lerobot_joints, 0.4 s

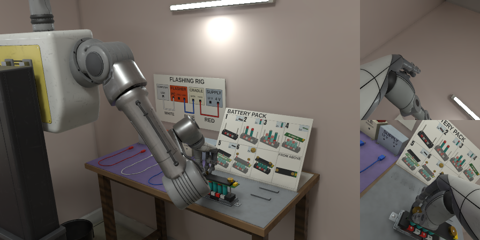R joints -1 37 -34 123 -1 -76 57, 481 -278 102, 0 0 -100, 98 -18 0, 11, tips 16 36 134, 26 63 136, 6 63 135, -11 47 60. L joints -4 46 2 141 -28 -38 146, 514 352 608, 81 -56 17, -47 -80 -36, 104, tips 9 10 133, 25 -112 135, 7 -113 135, -11 -113 131. Torso joints 890. Base. Camera -580 -920 662, 79 56 -27, 56 -82 -6
{"right_j1.pos": -1.2, "right_j2.pos": 36.8, "right_j3.pos": -34.3, "right_j4.pos": 122.5, "right_j5.pos": -1.4, "right_j6.pos": -76.2, "right_j7.pos": 56.8, "right_grip.pos": 10, "right_thumb_x.pos": 16.1, "right_thumb_y.pos": 35.9, "right_thumb_z.pos": 134.3, "right_index_x.pos": 26.4, "right_index_y.pos": 63.2, "right_index_z.pos": 136.1, "right_middle_x.pos": 5.6, "right_middle_y.pos": 62.7, "right_middle_z.pos": 134.7, "right_ring_x.pos": -10.6, "right_ring_y.pos": 46.8, "right_ring_z.pos": 60.2, "left_j1.pos": -4.1, "left_j2.pos": 46.5, "left_j3.pos": 1.9, "left_j4.pos": 141.0, "left_j5.pos": -28.1, "left_j6.pos": -37.6, "left_j7.pos": 145.5, "left_grip.pos": 100, "left_thumb_x.pos": 8.8, "left_thumb_y.pos": 9.9, "left_thumb_z.pos": 133.1, "left_index_x.pos": 24.9, "left_index_y.pos": -112.5, "left_index_z.pos": 134.8, "left_middle_x.pos": 6.5, "left_middle_y.pos": -112.5, "left_middle_z.pos": 135.3, "left_ring_x.pos": -11.4, "left_ring_y.pos": -113.2, "left_ring_z.pos": 131.3, "t1.pos": 890.1, "forward.pos": 0.0, "left.pos": 0.0, "turn_left.pos": 0.0}

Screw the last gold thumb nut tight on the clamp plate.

{"right_j1.pos": -1.1, "right_j2.pos": 36.6, "right_j3.pos": -34.3, "right_j4.pos": 122.5, "right_j5.pos": -1.6, "right_j6.pos": -76.6, "right_j7.pos": 57.0, "right_grip.pos": 11, "right_thumb_x.pos": 16.1, "right_thumb_y.pos": 34.9, "right_thumb_z.pos": 134.3, "right_index_x.pos": 26.5, "right_index_y.pos": 64.3, "right_index_z.pos": 136.1, "right_middle_x.pos": 5.6, "right_middle_y.pos": 63.7, "right_middle_z.pos": 134.8, "right_ring_x.pos": -10.6, "right_ring_y.pos": 46.1, "right_ring_z.pos": 60.5, "left_j1.pos": -4.1, "left_j2.pos": 46.5, "left_j3.pos": 1.9, "left_j4.pos": 141.0, "left_j5.pos": -28.1, "left_j6.pos": -37.6, "left_j7.pos": 145.5, "left_grip.pos": 100, "left_thumb_x.pos": 8.8, "left_thumb_y.pos": 9.9, "left_thumb_z.pos": 133.1, "left_index_x.pos": 24.9, "left_index_y.pos": -112.5, "left_index_z.pos": 134.8, "left_middle_x.pos": 6.5, "left_middle_y.pos": -112.5, "left_middle_z.pos": 135.3, "left_ring_x.pos": -11.4, "left_ring_y.pos": -113.2, "left_ring_z.pos": 131.3, "t1.pos": 890.1, "forward.pos": 0.0, "left.pos": 0.1, "turn_left.pos": 0.0}
